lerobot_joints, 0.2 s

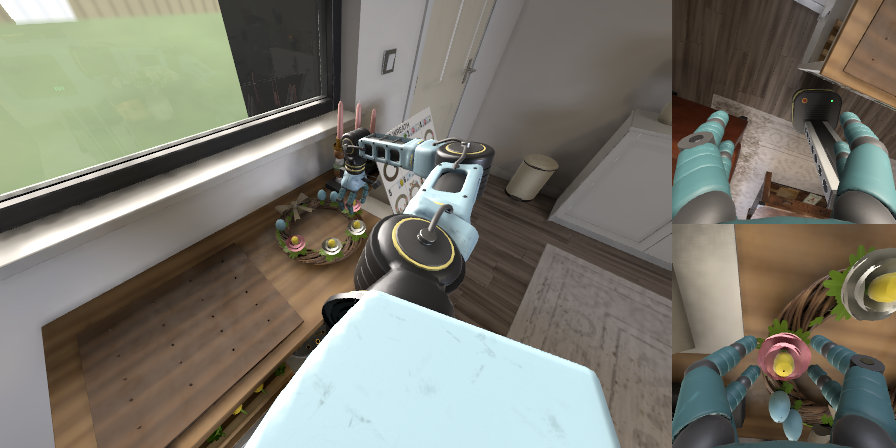R joints 100 108 -111 81 -91 79 77, 269 -662 70, 0 0 -100, 23 97 0, 55, tips 19 -35 131, 19 36 131, -19 35 131, -19 -35 131. L joints 115 81 -90 127 -71 107 -42, 346 305 283, 0 0 -100, 0 -100 0, 112, tips 19 66 131, 19 -66 131, -19 -66 131, -19 66 131. Torso joints 706. Base. Head -67 45. Camera 83 -76 588, 27 -65 -71, -92 -39 0
{"right_j1.pos": 100.0, "right_j2.pos": 107.7, "right_j3.pos": -110.9, "right_j4.pos": 80.9, "right_j5.pos": -91.2, "right_j6.pos": 78.5, "right_j7.pos": 77.2, "right_grip.pos": 49, "right_thumb_x.pos": 18.9, "right_thumb_y.pos": -35.4, "right_thumb_z.pos": 130.8, "right_index_x.pos": 18.6, "right_index_y.pos": 35.6, "right_index_z.pos": 131.2, "right_middle_x.pos": -18.6, "right_middle_y.pos": 35.0, "right_middle_z.pos": 131.1, "right_ring_x.pos": -18.6, "right_ring_y.pos": -35.4, "right_ring_z.pos": 130.9, "left_j1.pos": 115.0, "left_j2.pos": 81.3, "left_j3.pos": -89.8, "left_j4.pos": 126.7, "left_j5.pos": -71.4, "left_j6.pos": 107.5, "left_j7.pos": -41.7, "left_grip.pos": 100, "left_thumb_x.pos": 18.6, "left_thumb_y.pos": 66.1, "left_thumb_z.pos": 131.0, "left_index_x.pos": 18.6, "left_index_y.pos": -66.1, "left_index_z.pos": 131.0, "left_middle_x.pos": -18.6, "left_middle_y.pos": -66.1, "left_middle_z.pos": 131.0, "left_ring_x.pos": -18.6, "left_ring_y.pos": 66.1, "left_ring_z.pos": 131.0, "t1.pos": 705.6, "forward.pos": 0.0, "left.pos": 0.0, "turn_left.pos": 0.0, "pan.pos": -66.9, "tilt.pos": 45.3}

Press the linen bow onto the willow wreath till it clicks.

{"right_j1.pos": 100.0, "right_j2.pos": 107.7, "right_j3.pos": -110.8, "right_j4.pos": 80.9, "right_j5.pos": -91.2, "right_j6.pos": 78.6, "right_j7.pos": 77.3, "right_grip.pos": 54, "right_thumb_x.pos": 18.9, "right_thumb_y.pos": -38.1, "right_thumb_z.pos": 130.7, "right_index_x.pos": 18.6, "right_index_y.pos": 38.9, "right_index_z.pos": 131.2, "right_middle_x.pos": -18.6, "right_middle_y.pos": 38.0, "right_middle_z.pos": 131.0, "right_ring_x.pos": -18.6, "right_ring_y.pos": -38.6, "right_ring_z.pos": 130.8, "left_j1.pos": 115.0, "left_j2.pos": 81.3, "left_j3.pos": -89.8, "left_j4.pos": 126.7, "left_j5.pos": -71.4, "left_j6.pos": 107.5, "left_j7.pos": -41.7, "left_grip.pos": 100, "left_thumb_x.pos": 18.6, "left_thumb_y.pos": 66.1, "left_thumb_z.pos": 131.0, "left_index_x.pos": 18.6, "left_index_y.pos": -66.1, "left_index_z.pos": 131.0, "left_middle_x.pos": -18.6, "left_middle_y.pos": -66.1, "left_middle_z.pos": 131.0, "left_ring_x.pos": -18.6, "left_ring_y.pos": 66.1, "left_ring_z.pos": 131.0, "t1.pos": 705.6, "forward.pos": 0.0, "left.pos": -0.1, "turn_left.pos": 0.0, "pan.pos": -66.9, "tilt.pos": 45.2}
